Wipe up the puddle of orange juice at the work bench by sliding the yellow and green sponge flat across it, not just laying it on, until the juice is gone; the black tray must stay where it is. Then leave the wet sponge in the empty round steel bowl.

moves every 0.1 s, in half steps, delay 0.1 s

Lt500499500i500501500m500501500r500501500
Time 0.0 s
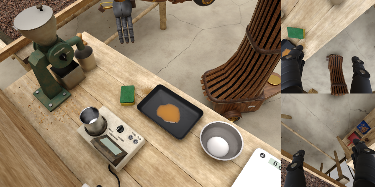C555 R462651563500600500504500400126t500425645i523574647m500574647r477574647e544620566 L467651445500600500496500600126t500576645i523426647m500426647r477426647e548620448

R502498499 L501502493498506501500t500491500i500509500m500509500r500509500
L499508480498514501500t500488500i500512500m500512500r500512500
L497512468496524502500t500489500i500511500m500511500r500511500
L498516461494532501500t500491500i500511500m500511500r500511500
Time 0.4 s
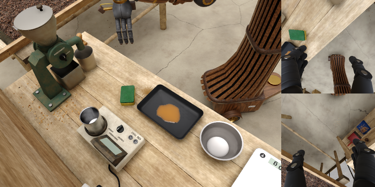C555 R463651563500600500504500400126t500425645i523574647m500574647r477574647e544620566 L467652442499600499504501600113t500566645i523436647m500436647r477436647e548620447

L498518456492540502500t500493500i500511500m500511500r500511500
L497518454490546503500t500494500i500509500m500509500r500509500
L497518454487548502500t500494500i500504500m500504500r500504500
L497518454487550500500t500493499i500503500m500503500r500503500
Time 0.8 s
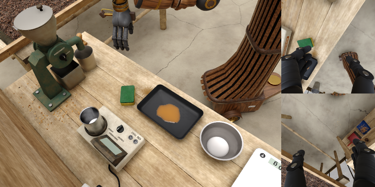C555 R462651563500600500504500400126t500425645i523574647m500574647r477574647e544620566 L466656432497600493535508593093t500558646i523448647m500448647r477448647e550622443

L497518457487552497500t500499500
L497516459487552497500t500489501i500509500m500509500r500509500
L497516459487550497500t500498500i500500499m500500499r500500499
L497516459487550497500t500489500i500505500m500505500r500505500
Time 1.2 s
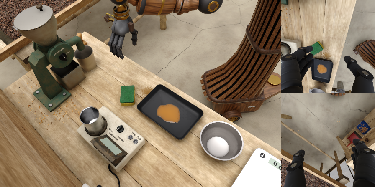C555 R462651563500600500504500400126t500425645i523574647m500574647r477574647e544620566 L465660422494599485568515572081t500552646i523453647m500453647r477453647e551623439

L497516459487550496500t500501499i500496500m500496500r500496500
L498516456486550494500
L498518456485550492500i500497500m500497500r500497500
L497518457485548492500
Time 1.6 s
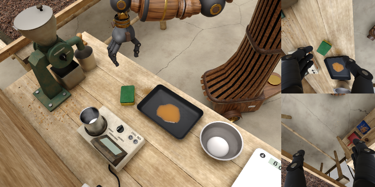C555 R463651563500600500504500400126t500425645i523574647m500574647r477574647e544620566 L464664413491597478590517539082t500550645i523450647m500450647r477450647e553625436

L496516455486544494500
L497512454487538493500
L497510459490532494500
L496506460491528496500
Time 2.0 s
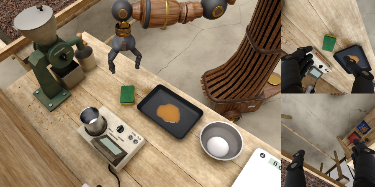C555 R462651563500600500504500400126t500425645i523574647m500574647r477574647e544620566 L463667403489595471599514507084t500552645i523450647m500450647r477450647e554625433

L499504462494518496500
L497502468
R503498501 L500498478
hold
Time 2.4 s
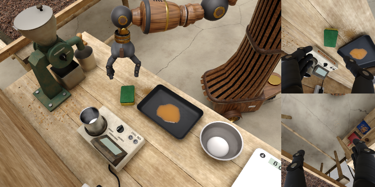C555 R463651563500600500503500400126t500425645i523574647m500574647r477574647e544620566 L462669395487594469599512496084t500552645i523450647m500450647r477450647e554624429

L501500497500500500500
hold
hold
R502504499 L502504499
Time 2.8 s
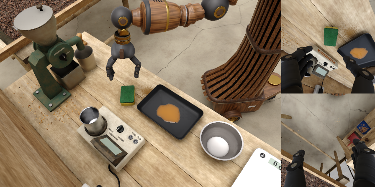C555 R462651563500600500504500400126t500425645i523574647m500574647r477574647e544620566 L462669394487594469599512496084t500552645i523450647m500450647r477450647e553623428

R503518501e500520500 L503516501e503520501
R503534501e500538500 L503534501e501538502
R501546502e501548502 L499548503e501546502
R499548503e503546501 L496550502e501544502
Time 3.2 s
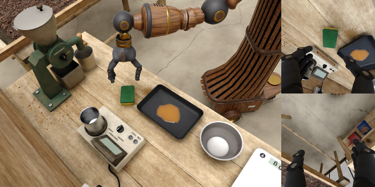C555 R463656563500600500504500400126t500425645i523574647m500574647r477574647e544624566 L463674394487594469599512496084t500552645i523450647m500450647r477450647e554627428

R501546502e503544501 L500546500e501544502
R502534499e500540500 L503534501e500542500
R502518499e497528499 L503516501e500530500
hold
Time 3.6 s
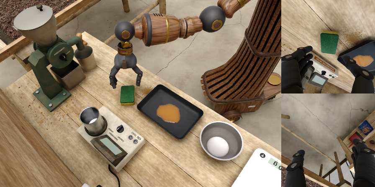C555 R462666563500600500504500400126t500425645i523574647m500574647r477574647e544634566 L462684395487594469599512496084t500552645i523450647m500450647r477450647e554637428

hold
hold
hold
L502502499
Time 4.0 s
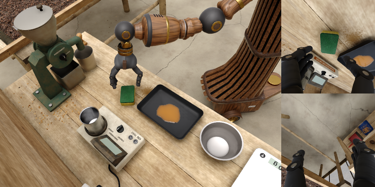C555 R462666563500600500504500400126t500425645i523574647m500574647r477574647e544635566 L462684394488594469599512496084t500552645i523450647m500450647r477450647e554638428

R502498499 L500516496
R501500502 L493534495
L489550492
L491556491
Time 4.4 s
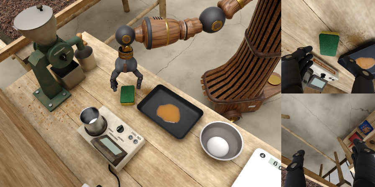C555 R463666563500600500504500400126t500425645i523574647m500574647r477574647e544635566 L462689393488594469599512496084t500552645i523450647m500450647r477450647e553638428

L496552493
L500544496
L501532497
L501522497
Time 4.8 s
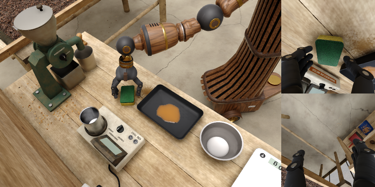C555 R463666563500600500504500400126t500425645i523574647m500574647r477574647e544635566 L461700392488594469599512496084t500552645i523450647m500450647r477450647e551635429

L501512497
L502502499498500501500
L502500499
L503500501
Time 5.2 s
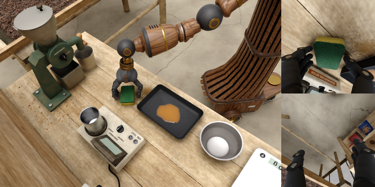C555 R462666563500600500504500400126t500425645i523574647m500574647r477574647e544635566 L460702392487594469599512496084t500552645i523450647m500450647r477450647e551635429

R503498501 Lt500494500i500504500m500504500r500504500
L502498499t500486500i500512500m500512500r500512500
R496500497 L499500498
L499500498t500492500i500511500m500511500r500511500
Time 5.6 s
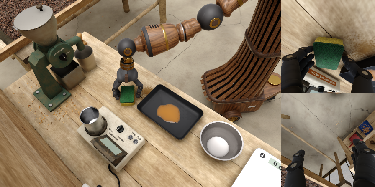C555 R463666563500600500504500400126t500425645i523574647m500574647r477574647e544635566 L461702392487594469599512496070t500544645i523457647m500457647r477457647e551635429

Lt500496500i500505500m500505500r500505500
Lt500497500i500505500m500504500r500505500
Lt500496500m500503500
R503498501 Lt500497499i500502499r500502499
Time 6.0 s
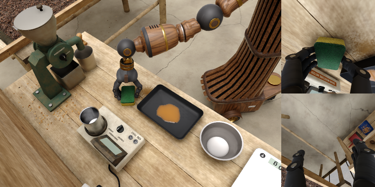C555 R462666563500600500504500400126t500425645i523574647m500574647r477574647e544635566 L461702391487594469599512496060t500540645i523463647m500463647r477463647e551635429

L499500503t500496499
Li500502500r500502500
Lm500502499
hold
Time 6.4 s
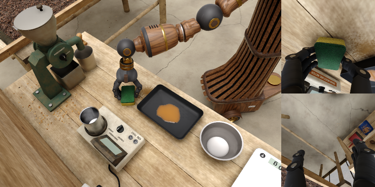C555 R462666563500600500504500400126t500425645i523574647m500574647r477574647e544635566 L460702392487594469599512496057t500539645i523464647m500464647r477464646e551635429

Lt500497500m500502500
R503498501 L502498499m500502500
L499500503i500502500
R499500503 L497494504r500502500
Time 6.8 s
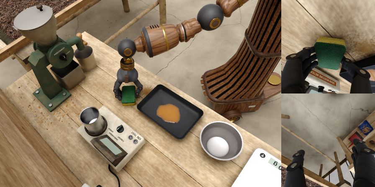C555 R463666563500600500504500400126t500425645i523574647m500574647r477574647e544635566 L461702391487594469599512496056t500538645i523464647m500465647r477465647e551635429

L498474501
L504452496500502500500m500502500
L518436487500510500500t500497500
L537434475502518499500i500502500
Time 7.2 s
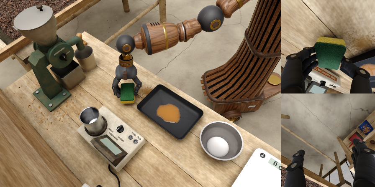C555 R462666563500600500503500400126t500425645i523574647m500574647r477574647e544635566 L461695391487594469599512494056t500538645i523465647m500465647r477466647e552636428

L560454459502524499500m500502500
L580478445500530500500
L595492435500536500500
L602498431502542499500
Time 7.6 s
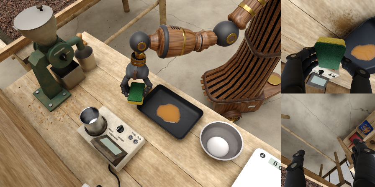C555 R462666563500600500504500400126t500425645i523574647m500574647r477574647e544635566 L475686382480594472596512474056t500538645i523465647m500465647r477466647e566647418

L604500430502544499500
L604498430500542500500
L593498436500538500500
R497500499 L584502440502532499500
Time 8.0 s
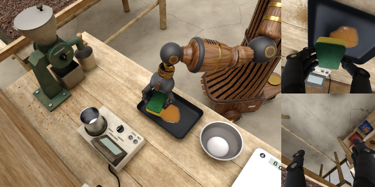C555 R463666563500600500503500400126t500425645i523574647m500574647r477574647e544635566 L497686367472594480583512445055t500538645i523465647m500465647r477466647e592650395

L571506449502524499500
L558508460502518499500
L542514472502510499500
L527520482500504500500
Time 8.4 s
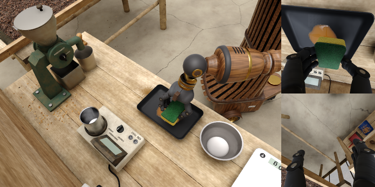C555 R462666563500600500504500400126t500425645i523574647m500574647r477574647e544635566 L511688357470594485572512432055t500538645i523465647m500465647r477466647e613638377

L512516492
R500500500
R500500500
hold
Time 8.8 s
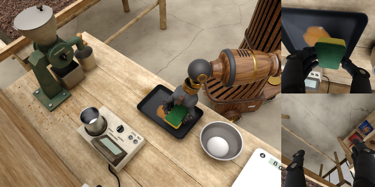C555 R462666563500600500504500400126t500425645i523574647m500574647r477574647e544635566 L513690356470594486571512431055t500538645i523465647m500465647r477466647e616635375

hold
hold
hold
L503498501
